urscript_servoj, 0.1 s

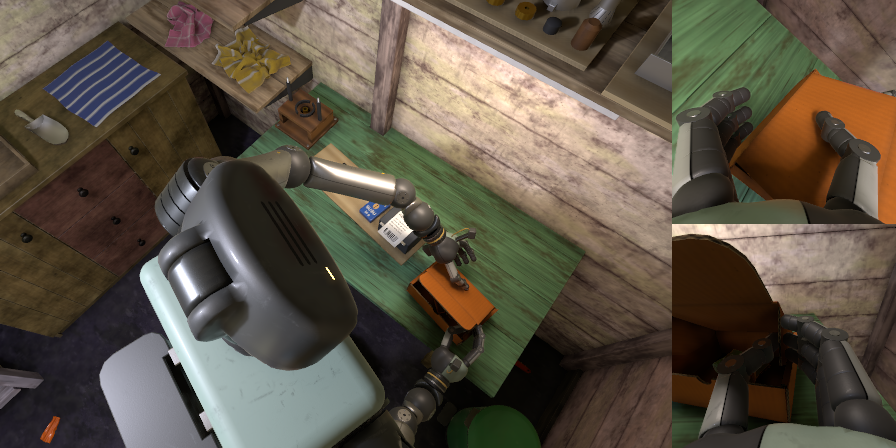R joints -18 17 -28 80 21 34 106, 477 -159 110, 96 27 6, 26 -96 2, 0, tips 0 -12 145, 23 5 146, 0 6 146, -23 6 147. L joints 37 27 -64 77 -34 -7 155, 566 -26 108, 28 -69 -67, -70 -62 36, 76, tips 0 48 145, 23 -46 147, 0 -46 147, -23 -46 147. Torso joints 910. Base. Camera 83 -133 1212, 22 35 -91, 83 -56 -1
servoj([-0.3168, 0.3031, -0.4955, 1.3964, 0.3684, 0.6002, 1.8498]) # right
rq_move(255) # right
set_thumb([0.000, -0.012, 0.145]) # right
set_index([0.023, 0.005, 0.146]) # right
set_middle([0.000, 0.006, 0.146]) # right
set_ring([-0.023, 0.006, 0.147]) # right
servoj([0.6388, 0.4700, -1.1213, 1.3435, -0.6014, -0.1296, 2.7040]) # left
rq_move(102) # left
set_thumb([0.000, 0.048, 0.145]) # left
set_index([0.023, -0.046, 0.147]) # left
set_middle([0.000, -0.046, 0.147]) # left
set_ring([-0.023, -0.046, 0.147]) # left
set_torso([0.910])
set_base([0.000, 0.000, 0.0000])

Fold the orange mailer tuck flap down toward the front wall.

servoj([-0.3166, 0.3053, -0.4997, 1.3956, 0.3643, 0.5967, 1.8450]) # right
set_thumb([0.000, -0.011, 0.145]) # right
set_index([0.023, 0.006, 0.146]) # right
set_ring([-0.023, 0.007, 0.147]) # right
servoj([0.6249, 0.4753, -1.1200, 1.3525, -0.5896, -0.1356, 2.7023]) # left
rq_move(101) # left
set_thumb([0.000, 0.047, 0.145]) # left
set_index([0.023, -0.045, 0.147]) # left
set_base([0.000, 0.000, -0.0001])
